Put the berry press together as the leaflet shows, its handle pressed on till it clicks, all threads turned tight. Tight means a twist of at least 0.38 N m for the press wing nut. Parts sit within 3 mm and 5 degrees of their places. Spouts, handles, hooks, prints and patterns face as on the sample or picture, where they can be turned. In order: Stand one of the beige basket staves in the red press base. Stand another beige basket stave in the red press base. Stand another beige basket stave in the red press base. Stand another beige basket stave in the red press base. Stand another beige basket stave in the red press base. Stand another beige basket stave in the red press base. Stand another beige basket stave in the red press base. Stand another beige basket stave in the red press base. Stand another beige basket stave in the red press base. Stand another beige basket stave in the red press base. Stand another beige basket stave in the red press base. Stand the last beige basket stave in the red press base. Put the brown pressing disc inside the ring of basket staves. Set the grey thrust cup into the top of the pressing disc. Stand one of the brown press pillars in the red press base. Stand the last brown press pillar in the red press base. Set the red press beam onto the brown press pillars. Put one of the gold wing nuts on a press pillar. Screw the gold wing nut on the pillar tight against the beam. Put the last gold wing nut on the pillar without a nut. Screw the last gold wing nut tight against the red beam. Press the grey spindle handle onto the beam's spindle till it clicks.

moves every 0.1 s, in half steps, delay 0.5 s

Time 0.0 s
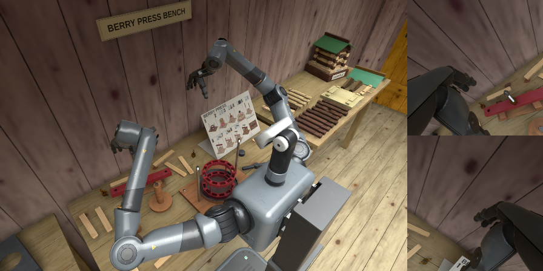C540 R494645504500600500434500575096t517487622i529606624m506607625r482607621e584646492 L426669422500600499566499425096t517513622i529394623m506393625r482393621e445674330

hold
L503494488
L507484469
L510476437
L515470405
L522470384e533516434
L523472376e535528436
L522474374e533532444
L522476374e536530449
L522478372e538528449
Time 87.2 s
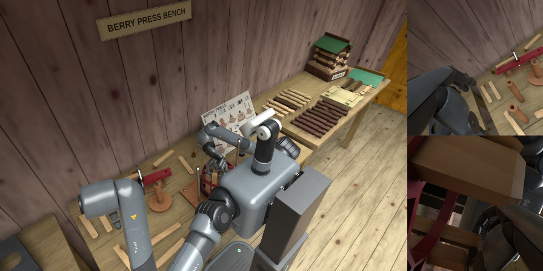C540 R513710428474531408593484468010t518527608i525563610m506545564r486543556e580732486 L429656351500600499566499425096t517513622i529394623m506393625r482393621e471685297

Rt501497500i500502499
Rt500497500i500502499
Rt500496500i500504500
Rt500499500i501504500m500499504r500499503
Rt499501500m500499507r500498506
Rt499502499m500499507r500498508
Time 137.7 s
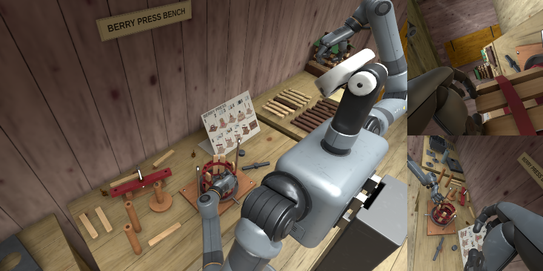C540 R622600479500600500400500495016t517524607i526569609m506544575r487541567e681621440 L522712431485531594404517479017t516478608i526433610m506455563r486457556e511681298

hold
hold
hold
hold
L500478500
L498452500t501503499i501496499m500501502r500501502
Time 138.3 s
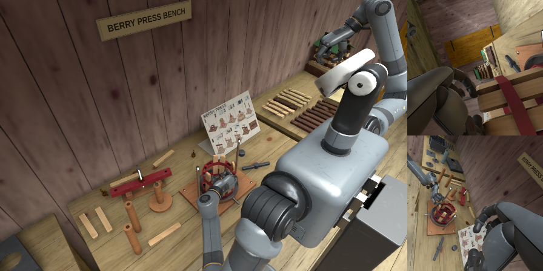C540 R622600479500600500400500495016t517524607i526569609m506544575r487541567e681621440 L522712431485531594404517479018t517478608i526432610m506455563r486457556e511681298

L490422506502496502500i500494499m500501507r500502506
L479400512503492505500t500501500m500502507r500502507
L464390517503486505500i500498500m500501507r500502506
L450392522503482507500m500500505r500501505
L439396527502478511500m500499504r500500503
L432404528499476512500
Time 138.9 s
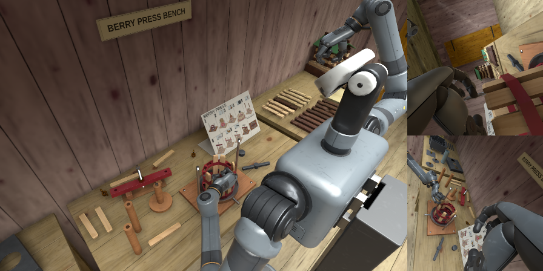C540 R622600479500600500400500495016t517524607i526569609m506544575r487541567e681621440 L522705431485531594404517479020t518480608i526430609m506456564r487458557e505678297

L429416525497474512500r500500501e386340544
L426428520495474511500e421348544
L418436517491472514500e450366530
L407442512484468519500e469376528
Re500500502 L398454506477466521500e482380527
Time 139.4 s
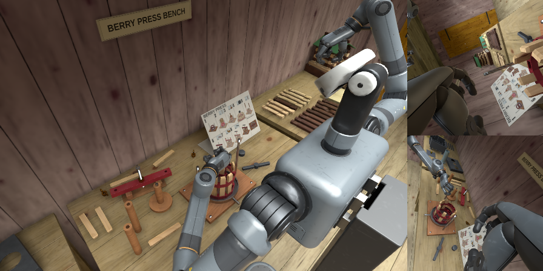C540 R622600479500600500400500495016t517524607i526569609m506544575r487541567e681621440 L509677437467528590407510464022t517480608i526427609m506457574r487460566e477655303

L394468497467466521500e492388525
L394486487458468521500e501404525
L405508475449474519500
L421530466441482516500
L442546458438490511500
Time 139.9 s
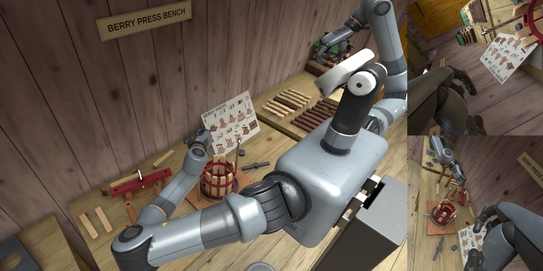C540 R622600479500600500400500495016t517524607i526569609m506544575r487541567e681621440 L485659441441530575420492440022t517480608i526427609m506456575r487460567e464618312

L459558452438496505500
L472566449437502498500
L487572450438510492500
L499578451439516489500
L509582451440520485500
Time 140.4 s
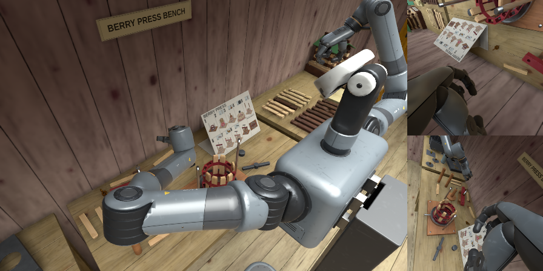C540 R622600479500600500400500495016t517524607i526569609m506544575r487541567e681621440 L458661434420543542440450437022t517480608i526427609m506456575r487460567e465598318

L515584450445522480500
L521586451448524476500
L526586455451528471500
L530588456454530467500e497538559
L532592458459532464500e499548559
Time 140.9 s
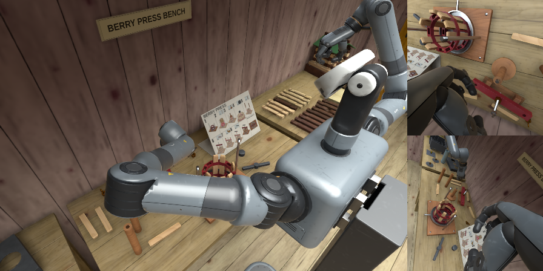C540 R622600479500600500400500495016t517524607i526569609m506544575r487541567e681621440 L453681418424563517435427479022t517480608i526427609m506456575r487460567e464594330

L531594464463532463500e503560562
L530596468467530464500
L526596473473526465500
L524598477478524469500
L518596482483520474500
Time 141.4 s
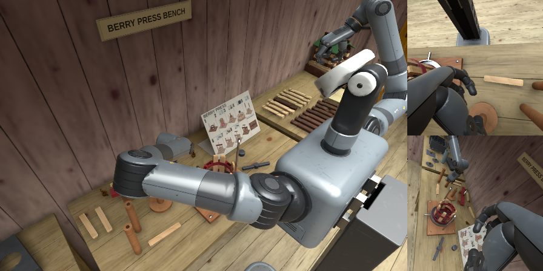C540 R622600479500600500400500495016t517524607i526569609m506544575r487541567e681621440 L460705404445584500420448529022t517480608i526427609m506456575r487460567e464603345

L513586488488514481500e527574537
L508570492494508489500e524558530
L503554497497504495500
L500536498498502498500
L500516498
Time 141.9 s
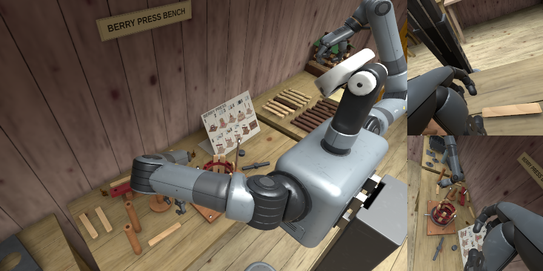C540 R622600479500600500400500495016t517524607i526569609m506544575r487541567e681621440 L468732396473595486421486559022t517480608i526427609m506456575r487460567e467626358

hold
hold
L500500500
L500510500
L500532500
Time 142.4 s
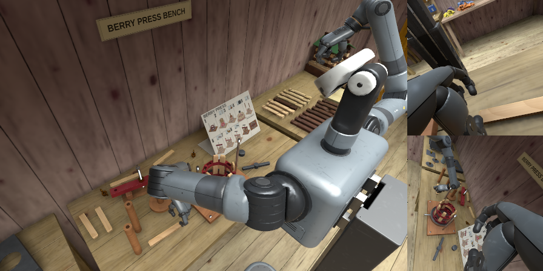C540 R622600479500600500400500495016t517524607i526569609m506544575r487541567e681621440 L470747394481597482423496564022t517480608i526427609m506456575r487460567e472637363

L500548502
L500546502
L500538500502502502500
L500534500
L500526500500500500500
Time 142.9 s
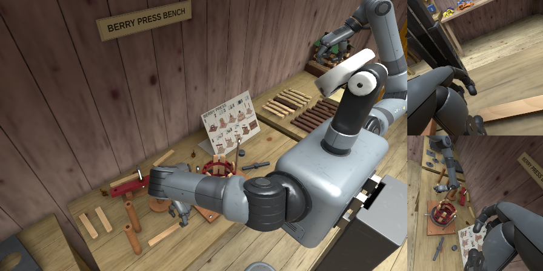C540 R622600479500600500400500495016t517524607i526569609m506544575r487541567e681621440 L470749394481597483423496564022t517480608i526427609m506456575r487460567e474640363

L500512500
hold
hold
Lt500495500i500504500
Li500505500
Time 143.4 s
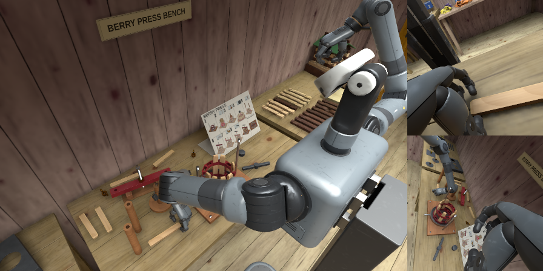C540 R622600479500600500400500495016t517524607i526569609m506544575r487541567e681621440 L470760394480596483424495565022t517480608i526427609m506456575r487460567e480649366

Li500505500
Li500505500
Lt500499500i500505500
Lt500498500i500505500
Lt500497500i500505500
Lt500497498i500503498
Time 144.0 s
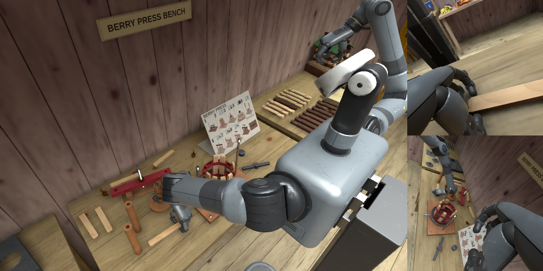C540 R622600479500600500400500495016t517524607i526569609m506544575r487541567e681621440 L470761394480596483424496564016t517476608i526431609m506456575r487460567e480649366

Lt501492496i500508495m500500497r500500497
Lt502486494i499512493
Li499513493m500500497r500500497
Lt502485495i499515493m500500497r500500497
Lm500500497r500500497
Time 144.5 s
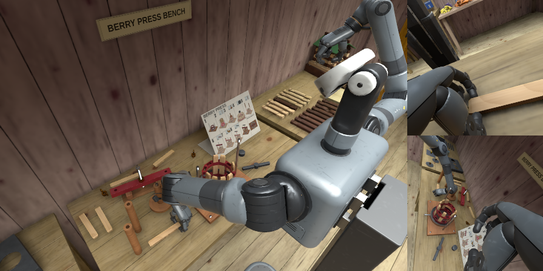C540 R622600479500600500400500495016t517524607i526569609m506544575r487541567e681621440 L470761394480596483424496564011t517474608i525437609m506456575r487460567e480649366

Li499515492m500500497r500500497
Lt502485494m500500497r500500497
L500492500
L500472500m500500497r500499498e480468496
L500444500505500495500e461444483
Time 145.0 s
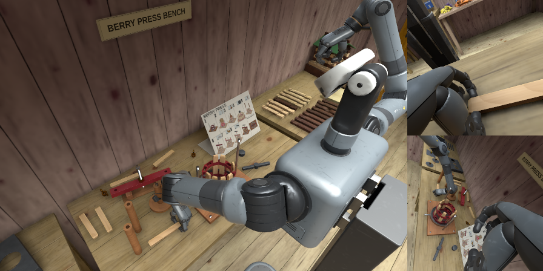C540 R622600479500600500400500495016t517524607i526569609m506544575r487541567e681621440 L470761394480596483424496564010t517473608i525437609m506456570r487460562e480649366

L498412502511500486500e446422457
L495390503518498475500m500499498r500499499e445414445
L494378509521498470500
L497374516521498468500
L499374524521498468500e477436448
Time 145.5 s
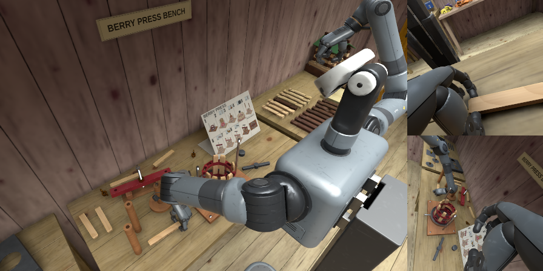C540 R622600479500600500400500495016t517524607i526569609m506544575r487541567e681621440 L470757395480597483424496564010t516473608i525437609m506456566r487459558e475643364

L502376535523498468500
L506380546523498468500
L511388554523498468500e497472487
L517394563523498468500e499478504
L523402573523498470500e502496511
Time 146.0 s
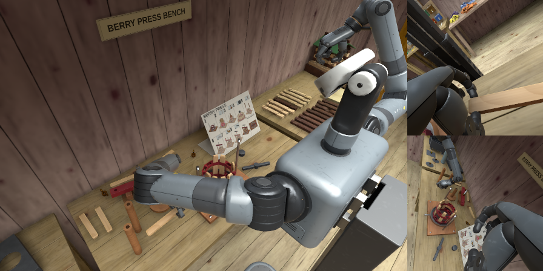C540 R622600479500600500400500495016t517524607i526569609m506544575r487541567e681621440 L470726398504600501422502563010t516473608i525437609m506455563r487458557e464622348

L532412579523498470500
L543424583523498468500
L552436587523498468500e510550531
L564448588525498471500e512568529
L574460584525498471500e518572529
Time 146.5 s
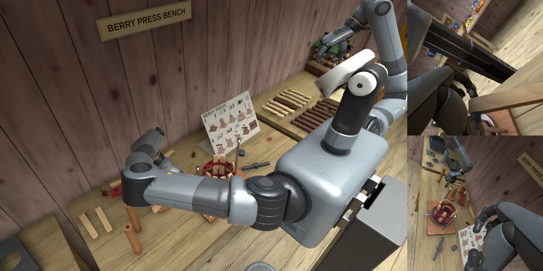C540 R622600479500600500400500495016t517524607i526569609m506544575r487541567e681621440 L474695413531592523423510563010t516473608i525437609m506455563r487458557e463615345

L585470580525498471500e525576534
L592482574525496469500e530578531
L600490567525496469500e537580529
L608500557525496471500e542584524
L612508547524496473500e545578518
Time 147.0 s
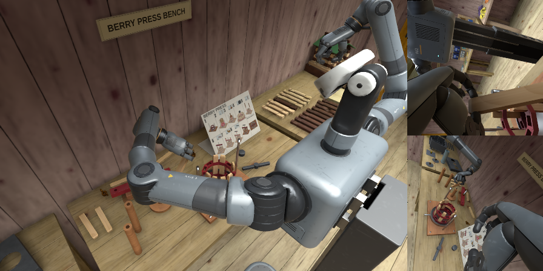C540 R622600479500600500400500495016t517524607i526569609m506544575r487541567e681621440 L489676437554573542426517565010t516473608i525437609m506455563r487458557e466627354

L611518535522498476500e542564513
L593534523516498483500e537550510
L557552511508498492500e529538506
L524558503e521524505
L506552499
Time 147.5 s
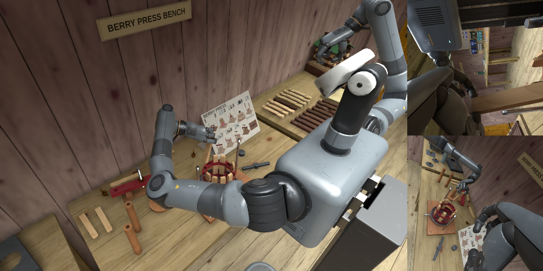C540 R622600479500600500400500495016t517524607i526569609m506544575r487541567e681621440 L516672455570544557430523568010t516473608i525437609m506455563r487458557e476648361

L500536498
L498518498
hold
hold
Lt504485494i499516491r500499499
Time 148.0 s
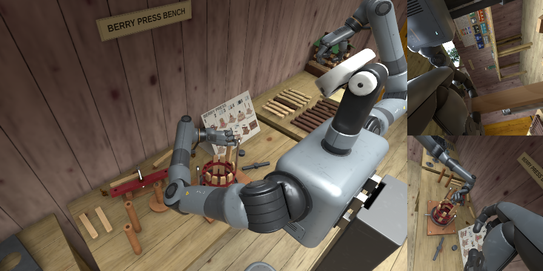C540 R622600479500600500400500495016t517524607i526569609m506544575r487541567e681621440 L534683460573531561432524569010t516473608i525437609m506455563r487458557e484657364

L502500500
L504504501
L506506501
L506508501
L506508499
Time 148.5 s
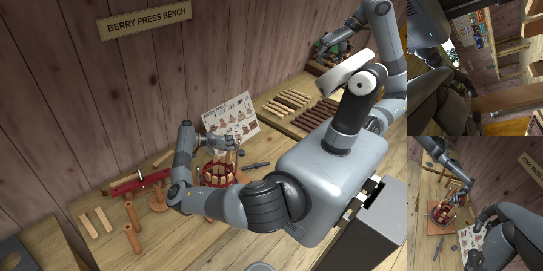C540 R622600479500600500400500495016t517524607i526569609m506544575r487541567e681621440 L534687460573531561432524569010t516473608i525437609m506455563r487458557e484658364

L502510498
L500510500
L500500500
hold
L498496500
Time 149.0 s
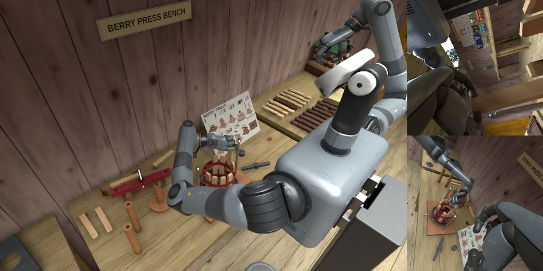C540 R622600479500600500400500495016t517524607i526569609m506544575r487541567e681621440 L535688460573531561432524569010t518473608i525437609m506455563r486457556e485659364

L498498500
hold
hold
L498494500
L498490500
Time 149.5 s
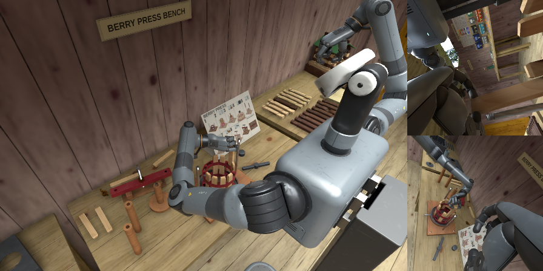C540 R622600479500600500400500495016t517524607i526569609m506544575r487541567e681621440 L535689460573531561432524569010t517473608i525437609m506455563r486457556e486659364

hold
hold
hold
L500500502
L497500503
L494502507
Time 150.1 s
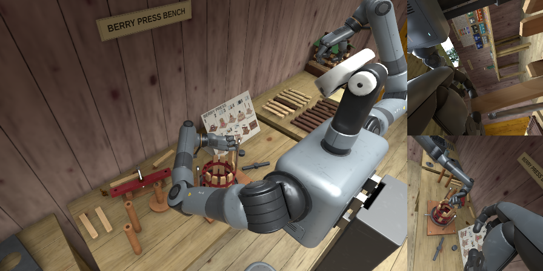C540 R622600479500600500400500495016t517524607i526569609m506544575r487541567e681621440 L535687460573531561432524569010t517473608i525437609m506455563r486457556e485659364

L492504508
L492504507
L495506505
L500510502
L500512500
L500512498
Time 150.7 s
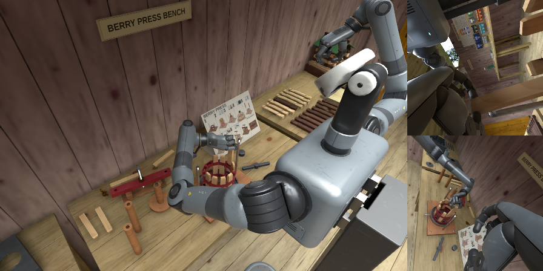C540 R622600479500600500400500495016t517524607i526569609m506544575r487541567e681621440 L534688461573531561432524569010t517473608i525437609m506455563r486457556e486658365

L500508500
L500504500
hold
hold
L502508492506504501500
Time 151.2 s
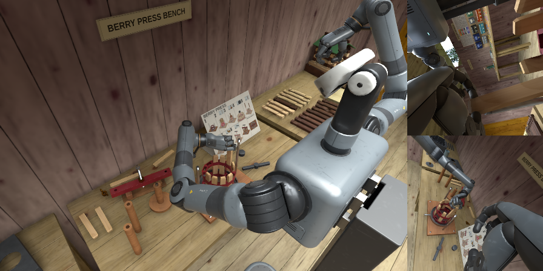C540 R622600479500600500400500495016t517524607i526569609m506544575r487541567e681621440 L533690462573531561432524569010t517473608i525437609m506455563r486457556e487659367

L503516486510508502500
L503524486510508502500
L502530490508506502500
L499540496
L500546500e513502513
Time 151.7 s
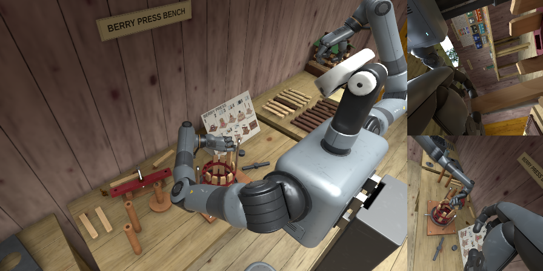C540 R622600479500600500400500495016t517524607i526569609m506544575r487541567e681621440 L533691462573530561432522570010t517473608i525437609m506455563r486457556e488659367

L500548500e517500516
L500548500e520502519
L500544500e523504517
L500536500e530512515
L500520500e523512507
